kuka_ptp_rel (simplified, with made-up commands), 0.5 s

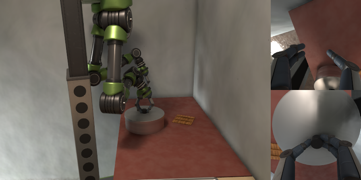R joints -61 -26 130 -40 -98 -100, 247 -64 903, 1 3 -100, -90 45 0, 22, tips 0 -19 144, 12 20 145, -12 20 146. L joints 12 -23 140 21 -95 139, 312 249 964, -14 11 -98, 81 -56 -18, 58, tips 0 38 145, 12 -37 147, -12 -37 147. Torso joints 691. Base. Camera -135 -1310 1448, 24 92 -30, 96 -26 -3

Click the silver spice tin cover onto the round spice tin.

R: PTP_REL {A1 -0.46, A2 0.21, A3 1.93, A4 -0.30, A5 -1.90, A6 -1.02}
R: GRIP(6.9)
L: PTP_REL {A1 0.04, A2 -0.25, A3 -0.01, A4 0.01, A5 0.29, A6 -0.14}
L: GRIP(58.9)
SET_torso({t1 1.3})
